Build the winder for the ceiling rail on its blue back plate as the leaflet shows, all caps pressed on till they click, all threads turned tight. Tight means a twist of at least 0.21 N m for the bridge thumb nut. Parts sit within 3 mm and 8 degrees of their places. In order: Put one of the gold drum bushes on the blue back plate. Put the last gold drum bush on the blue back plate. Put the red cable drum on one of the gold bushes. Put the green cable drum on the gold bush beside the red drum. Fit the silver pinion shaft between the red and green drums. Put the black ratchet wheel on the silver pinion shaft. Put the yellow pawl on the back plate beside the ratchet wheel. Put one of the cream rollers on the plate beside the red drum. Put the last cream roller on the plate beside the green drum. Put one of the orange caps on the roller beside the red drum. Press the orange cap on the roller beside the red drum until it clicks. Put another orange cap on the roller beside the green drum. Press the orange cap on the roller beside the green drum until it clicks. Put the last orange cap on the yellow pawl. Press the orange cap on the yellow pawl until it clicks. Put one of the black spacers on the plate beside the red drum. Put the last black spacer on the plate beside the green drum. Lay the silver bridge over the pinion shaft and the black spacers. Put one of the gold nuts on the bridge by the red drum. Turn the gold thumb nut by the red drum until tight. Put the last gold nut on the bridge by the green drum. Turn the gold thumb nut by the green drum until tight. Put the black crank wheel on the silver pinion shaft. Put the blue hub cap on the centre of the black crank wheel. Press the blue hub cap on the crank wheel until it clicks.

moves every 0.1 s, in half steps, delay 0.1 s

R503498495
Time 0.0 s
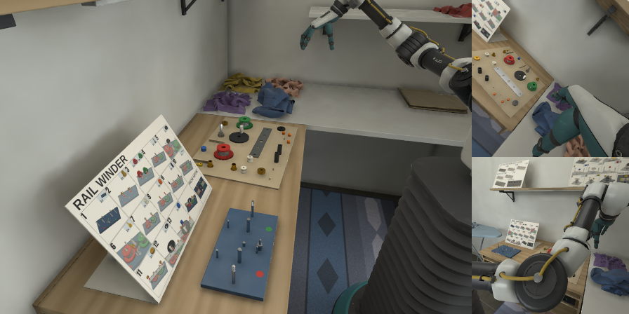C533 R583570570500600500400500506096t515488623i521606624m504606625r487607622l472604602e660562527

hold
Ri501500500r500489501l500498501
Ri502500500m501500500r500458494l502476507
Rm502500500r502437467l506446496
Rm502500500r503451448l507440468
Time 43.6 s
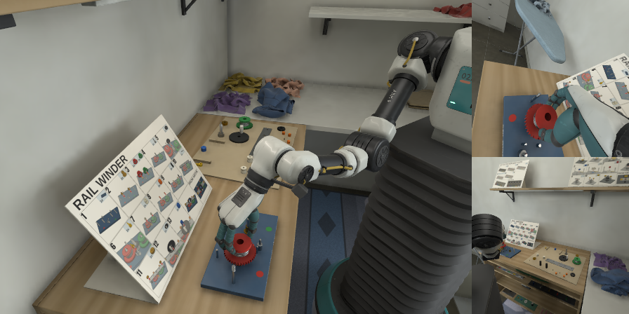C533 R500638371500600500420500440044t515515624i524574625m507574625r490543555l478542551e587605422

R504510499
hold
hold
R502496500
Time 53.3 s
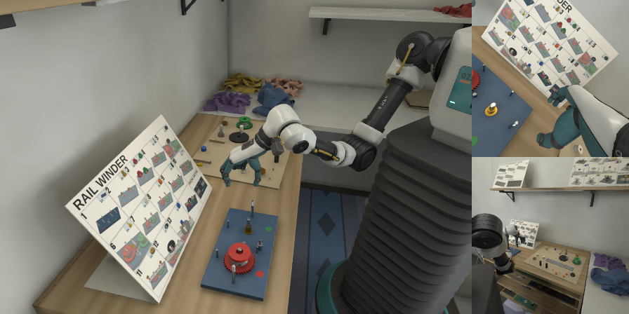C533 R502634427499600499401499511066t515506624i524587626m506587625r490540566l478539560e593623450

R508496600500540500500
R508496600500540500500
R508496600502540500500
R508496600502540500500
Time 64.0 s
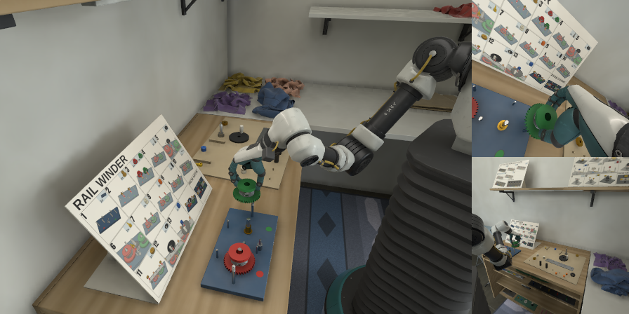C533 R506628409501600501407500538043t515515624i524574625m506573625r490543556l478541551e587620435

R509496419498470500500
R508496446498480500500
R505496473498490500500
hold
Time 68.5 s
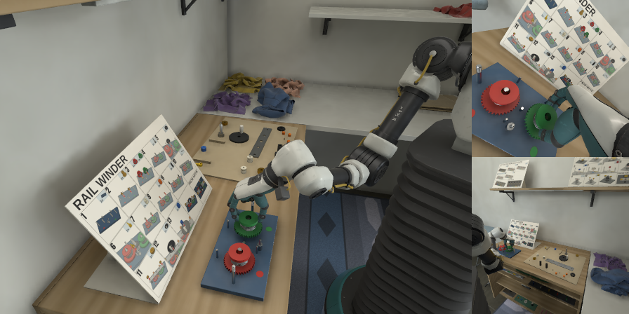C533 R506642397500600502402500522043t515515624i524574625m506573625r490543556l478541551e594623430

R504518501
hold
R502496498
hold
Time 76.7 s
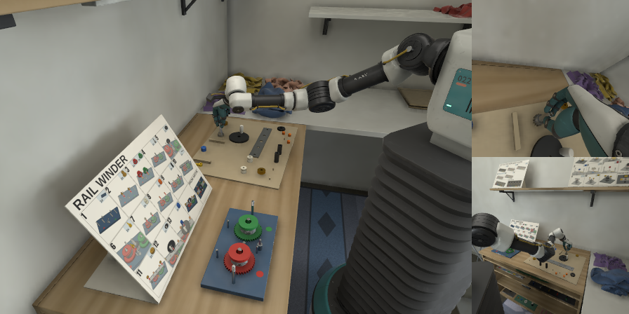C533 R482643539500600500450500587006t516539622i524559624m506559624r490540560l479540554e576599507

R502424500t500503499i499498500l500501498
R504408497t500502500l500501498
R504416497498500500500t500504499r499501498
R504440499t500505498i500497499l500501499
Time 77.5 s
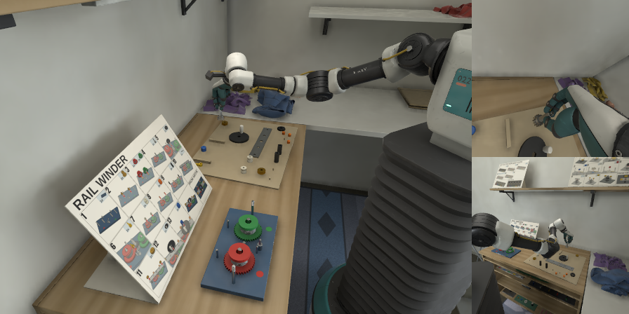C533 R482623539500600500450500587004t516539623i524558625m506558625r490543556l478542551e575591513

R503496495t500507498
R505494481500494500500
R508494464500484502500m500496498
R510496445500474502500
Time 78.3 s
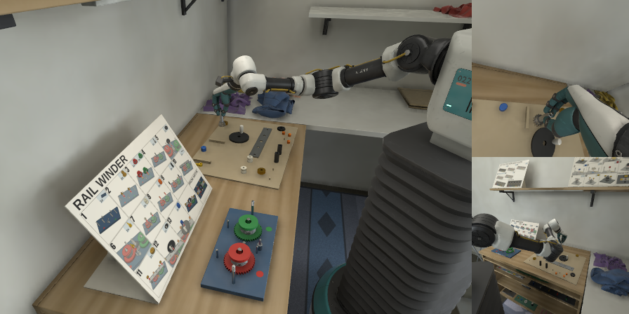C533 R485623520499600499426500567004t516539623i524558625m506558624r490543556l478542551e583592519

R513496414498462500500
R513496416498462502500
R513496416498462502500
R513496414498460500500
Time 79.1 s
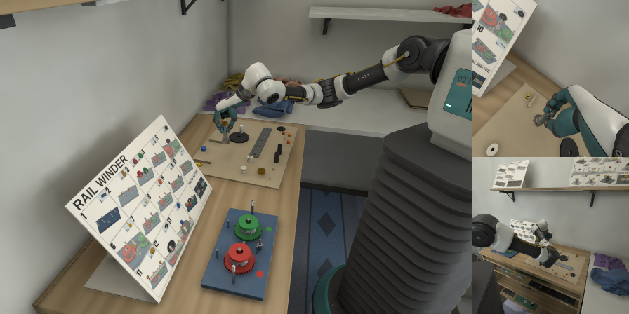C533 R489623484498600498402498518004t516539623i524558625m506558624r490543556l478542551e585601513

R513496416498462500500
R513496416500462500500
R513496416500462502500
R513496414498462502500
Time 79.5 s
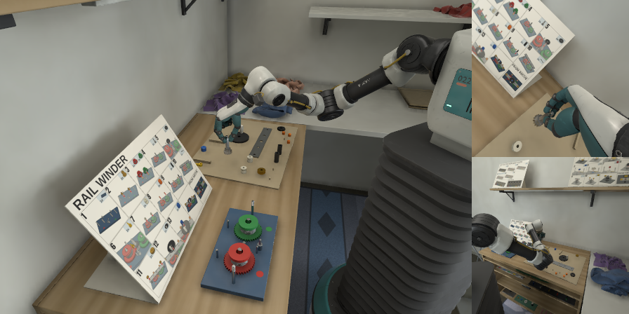C533 R492623469498600497400498493004t516539623i524558625m506558624r490543556l478542551e584607505

R513496414498462502500
R513496414498462502500
R513496416500462502500
R513496416500462502500
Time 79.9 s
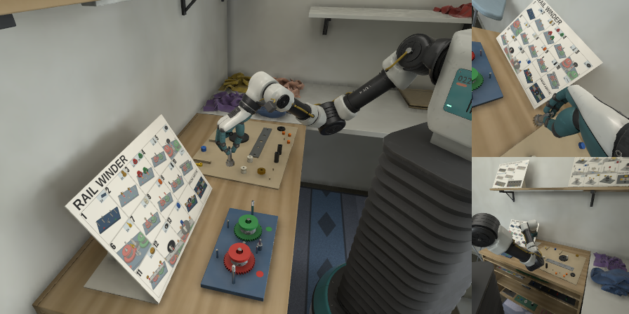C533 R494623449498600496407496463004t516539623i524558625m506558624r490543556l478542551e581615488

R513496416498462502500
R513494416498462502500
R513496418500462502500
R513496416501462504500
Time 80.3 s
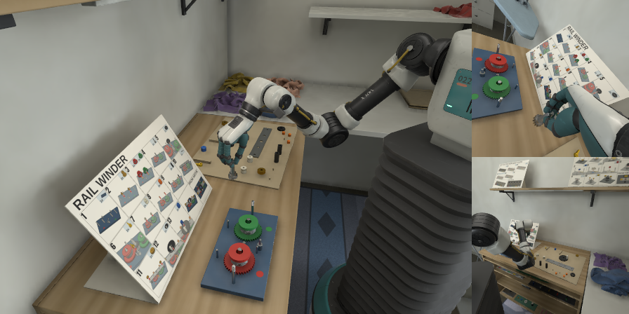C533 R496623434497600495419495441004t516539623i524558625m506558624r490543556l478542551e580617476

R513496416499462504500
R513494416498462502500
R513494416500462502500
R513494416500462502500
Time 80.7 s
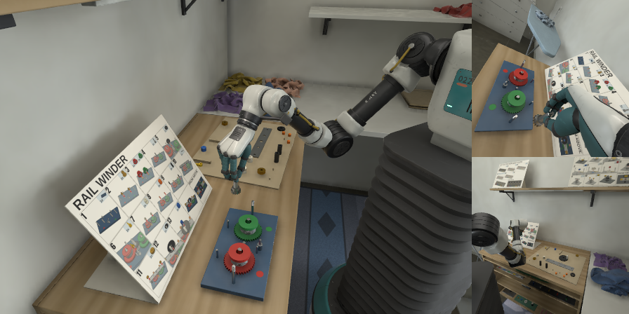C533 R499623414497600495442494419004t516539623i524558625m506558624r490543556l478542551e577617457

R513496416500462502500
R513496418499462504500
R515496418499462504500
R514500420501464504500
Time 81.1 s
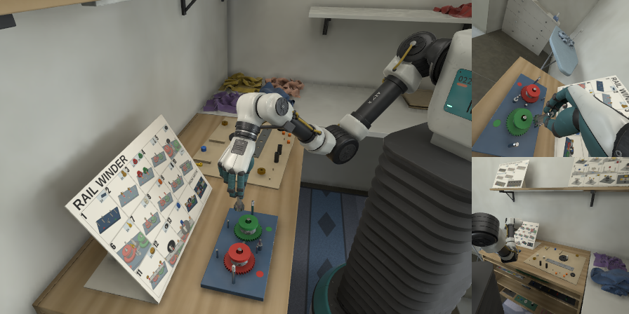C533 R501623399496600494463493407004t516539623i524558625m506558624r490543556l478542551e576614446

R511508427500468502500
R509532450500478502500t501507498i499495499m500497499
R507554472498488502500
R506558489
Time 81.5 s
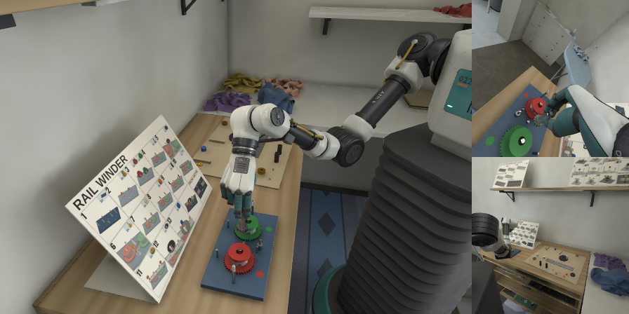C533 R502630385496600494483493402003t516540623i524558625m506557624r490543556l478542551e576610435

R504544497
R502524500t501508497i498494498m500496499
hold
hold
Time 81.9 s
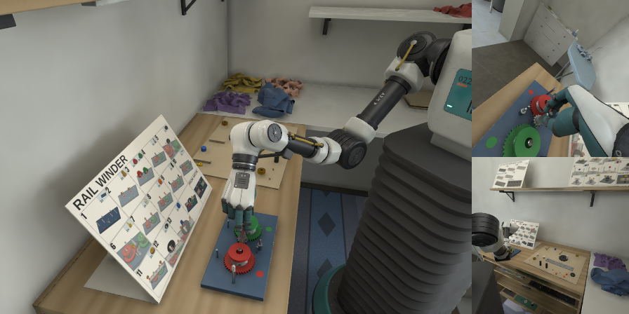C533 R502637385496600493484492402003t516540623i524558625m506557625r490543556l478542551e578612436

hold
R504492501500496500500
R506490501498494498500
R504488501497494496500
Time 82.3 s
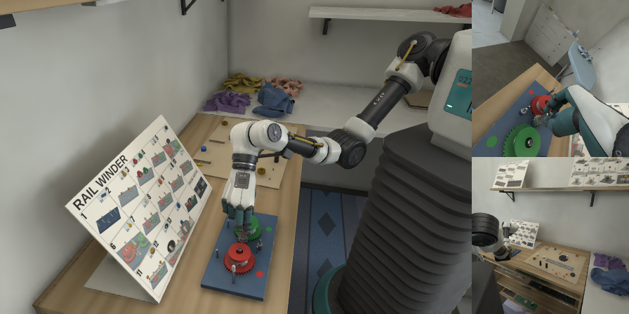C533 R503636385497600492486492401003t516540623i524558625m506557625r490543556l478542551e577612437

R504490501497496496500
R504492499500496498500
hold
R504496497500500500500
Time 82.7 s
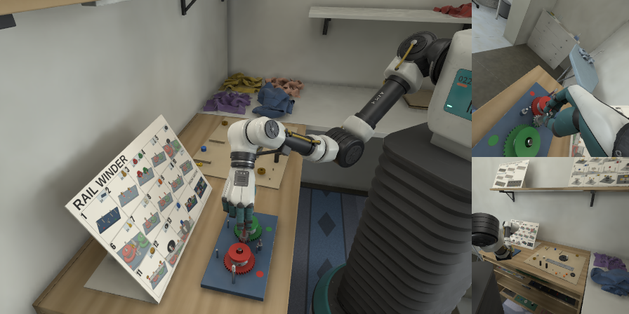C533 R503636385499600491488491401003t516540623i524558625m506557625r490543556l478542551e576611437

hold
hold
R502502500500498500500
R502510498
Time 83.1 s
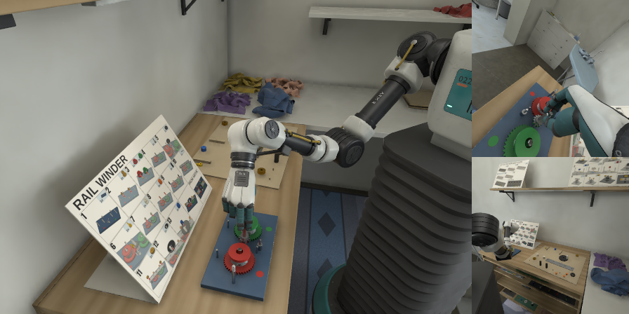C533 R503636385499600491488491401003t516540623i524558625m506557625r490543556l478542551e576611437

R502514498
R502512500
R502512500
R502510500500500500500
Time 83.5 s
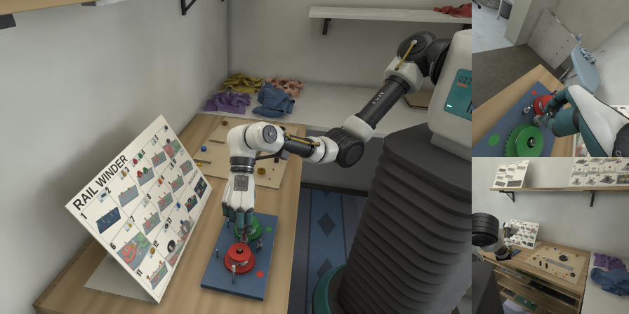C533 R503640385499600491489491401003t516540623i524558625m506557625r490543556l478542551e577611437

hold
hold
hold
R504498499t500504499i499497499m500498499
Rt500501500i500499500m500499500
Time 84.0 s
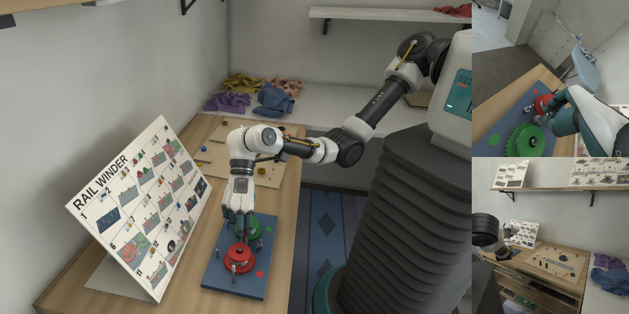C533 R503641385499600491489491401003t516539623i524559625m506557625r490543556l478542551e577612437

R502496500t500498500i500502500m500502500
Rt500496500i500504500m500505500
Rt500496500i500505500m500505500
hold
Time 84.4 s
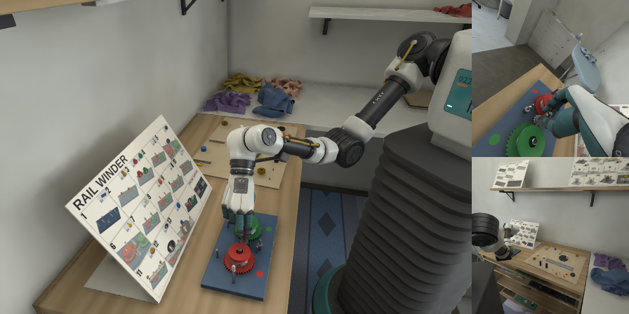C533 R503641385499600491489491401010t516536623i524562625m506560625r490543556l478542551e577611437

Rt500498500i500501500m500502500r500500501
Rt500497500m500502500r500499502l500500503
Rt500496501r500498506l500499504
Rr500499504l501498506
R504490497502500500500r500499506l500498503
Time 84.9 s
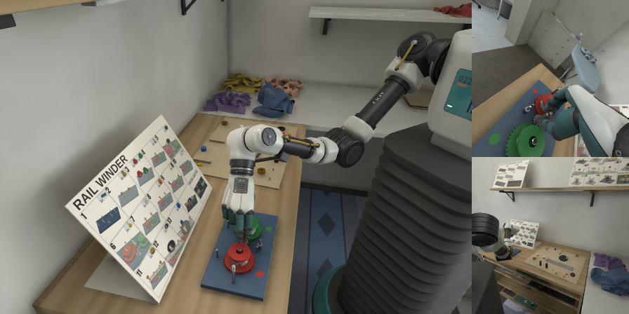C533 R503641385499600491489491401017t515532624i524564625m506564625r490541559l478542553e577611437

R504482497504500499500t500499500r500499505l500499502
R504470497506500499500t500488500i500512500m500512500r500499503l500500502
R502462498508500501500t500484500i500515500m500515500r500500502
R502462498508500501500
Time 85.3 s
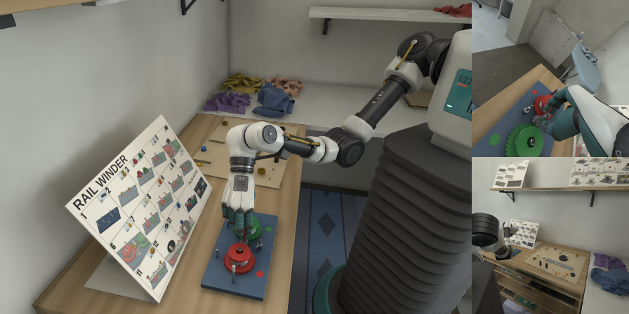C533 R503638385500600494489494401024t515527624i524567626m506567625r490540565l478540557e576610436

R504468497508500499500
R504480499506500499500l501499501
R502490500
hold
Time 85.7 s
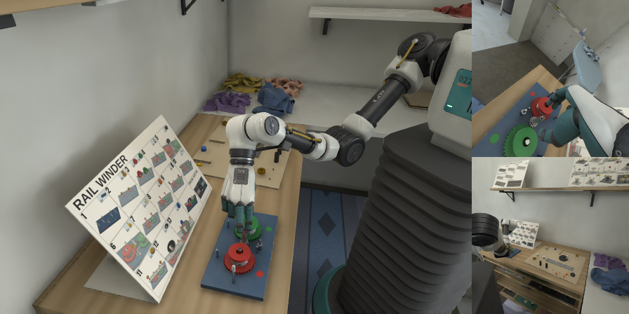C533 R503632385500600499489499401049t515515624i524579625m506579625r490540566l479539559e574607433

hold
hold
B500500497
B499499489
R504496499 B498498478
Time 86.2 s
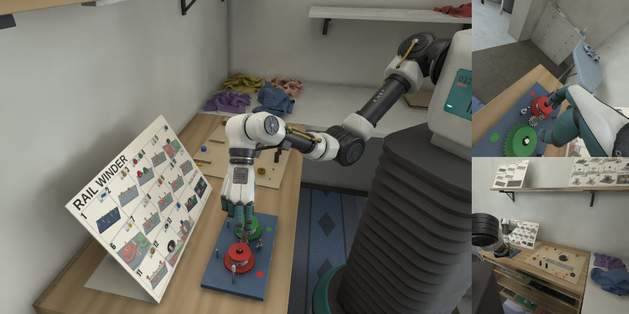C533 R503632386500600499488499401049t515514624i524579625m506579625r490540566l479539559e574607434

B496497467
B495496457
B494495447
B493495439
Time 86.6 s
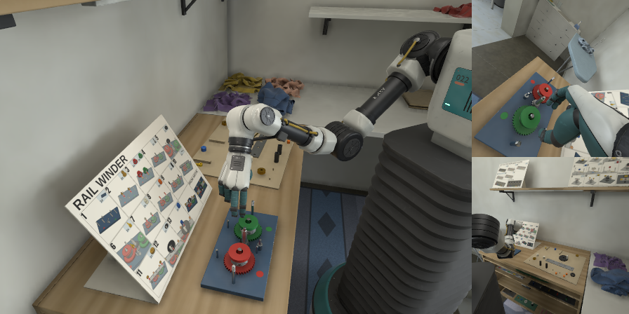C533 R501632405500600499477499403049t515514624i524579625m506579625r490540566l479539559e578608446

B493495432
B492494427
R502496498502500500500 B492494423
B491494422
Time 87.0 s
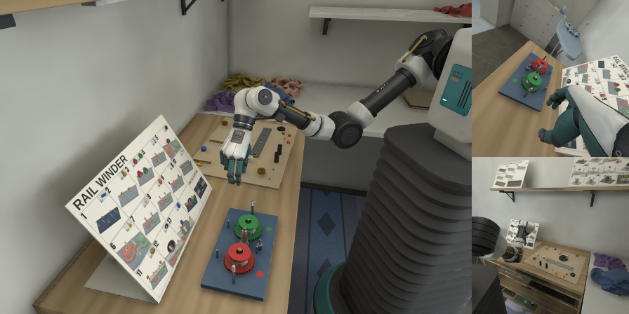C533 R502632441500600499457499410049t515514624i524579625m506579625r490540566l479539559e586607466

B491493422
B492493424
B493494429
B493495435
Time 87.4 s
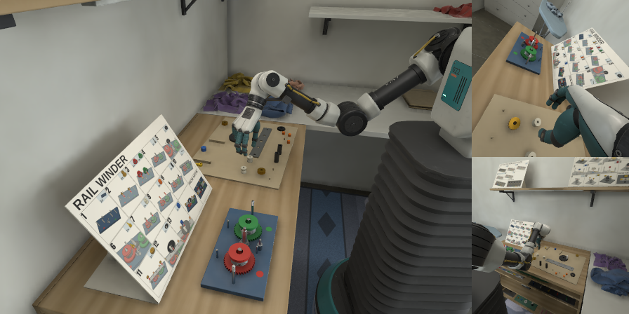C533 R512632479500600500438500422049t515514624i524579625m506579625r490540566l479539559e599607484

B493495441
R501496496 B494496449
B496497460
B497498470
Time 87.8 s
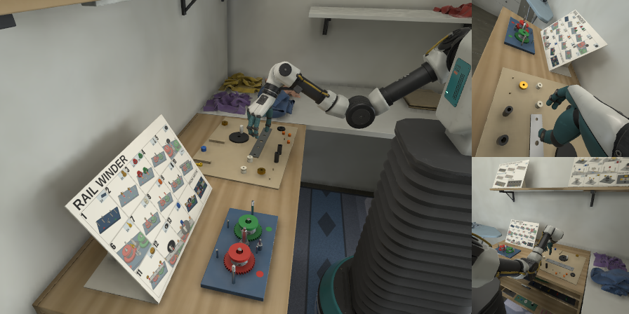C533 R525632505500600500425500434049t515514624i524579625m506579625r490540566l479539559e611607494

B498498482
hold
hold
hold
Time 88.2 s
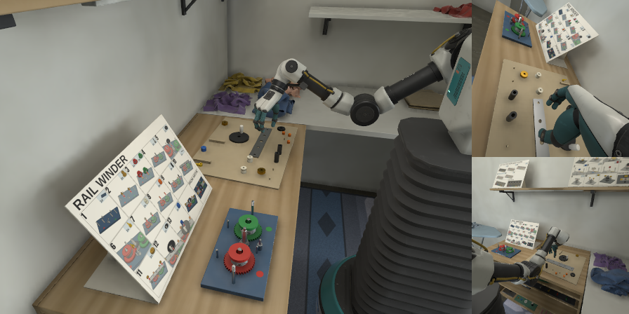C533 R529632512500600500422500437049t515514624i524579625m506579625r490540566l479539559e613607496

hold
hold
hold
R511500516
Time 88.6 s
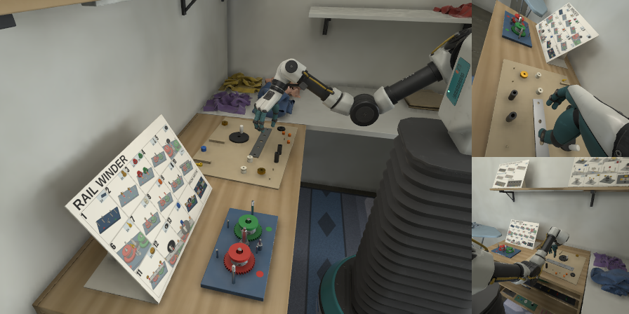C533 R529632511500600500422500437049t515514624i524579625m506579625r490540566l479539559e613607496

R521506539500498500500
R537510566
R546514583500498500500
R552516592500496500500
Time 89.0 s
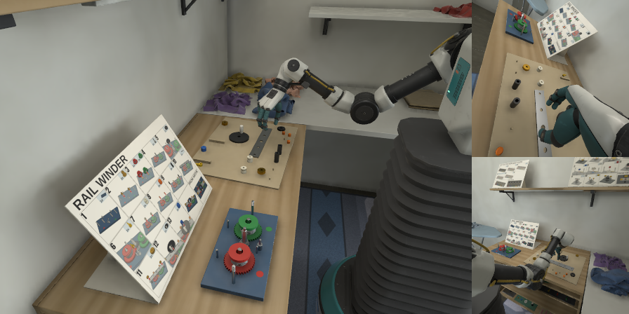C533 R534634522500600500423500436049t515514624i524579625m506579625r490540566l479539559e616608502

R552518592500496500500
R550516595
R550518593500498500500
R546528583500496500500
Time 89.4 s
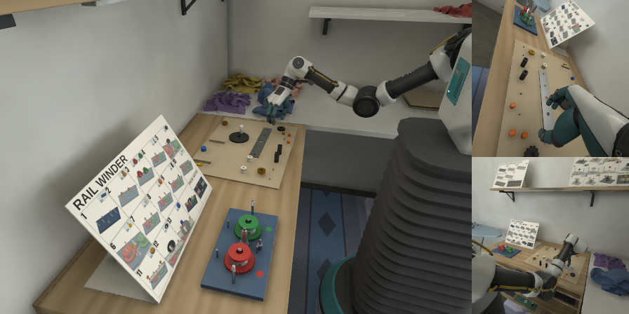C533 R544638542500600500424500434049t515514624i524579625m506579625r490540566l479539559e625608517

R539538566
R524542540
R511538516
R504522501
